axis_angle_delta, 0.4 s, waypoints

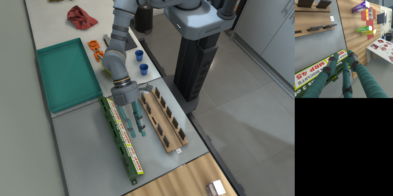R 545 492 1006, 1 68 -73, -51 64 58, 32. Camera 632 765 1722, -22 -48 -85, -91 42 0

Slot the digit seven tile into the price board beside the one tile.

position: -12.5 -10.5 -2.3; rotation: -0.37 0.71 0.59 1.0; gripper: 3.1
